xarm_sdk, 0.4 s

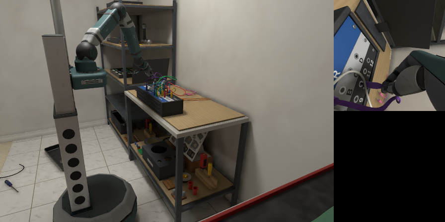R 574 277 958, 55 -19 -81, 41 91 7, 0, tips 13 43 125, 16 52 126, 6 45 63. Base. Camera -73 -1338 1339, 40 85 -35, 91 -42 0
arm.set_servo_cartesian([573.8, 277.5, 958.2, 175.4, 35.7, 153.0])
arm.set_gripper_position(0)
arm.move_thumb(12.6, 42.7, 124.9)
arm.move_index(16.5, 51.9, 125.7)
arm.move_middle(6.4, 44.8, 62.9)
base.move(0.0, 0.0, 0.0)

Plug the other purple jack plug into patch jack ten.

arm.set_servo_cartesian([575.6, 275.8, 934.8, 176.3, 34.8, 153.0])
arm.move_thumb(19.9, 80.2, 105.3)
arm.move_index(24.6, 14.8, 103.5)
arm.move_middle(6.4, 44.8, 62.8)
base.move(-0.1, 0.0, 0.0)
